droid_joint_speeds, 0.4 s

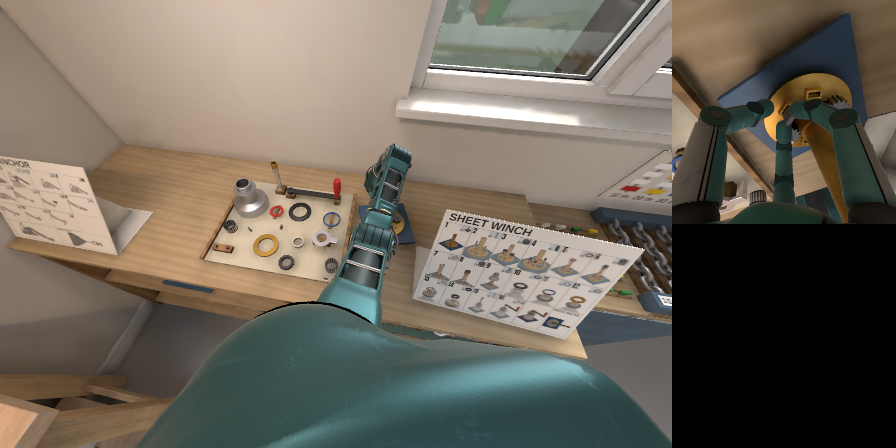R joints 39 50 56 22 -85 128, 536 -349 60, -16 -10 -98, -95 -24 17, 18, tips 0 -21 152, 14 8 152, -13 7 152. Torso joints 621. Base. Camera 97 -25 704, 53 -19 -83, -33 -94 0

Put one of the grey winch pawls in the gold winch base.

[0.00, -0.03, 0.02, 0.00, 0.02, -0.01, 0.98, 0.000, 0.000, 0.000, 0.000, 0.000, 0.000, 0.000, 0.000, 0.000, 0.000, 0.000, 0.000, 0.000]
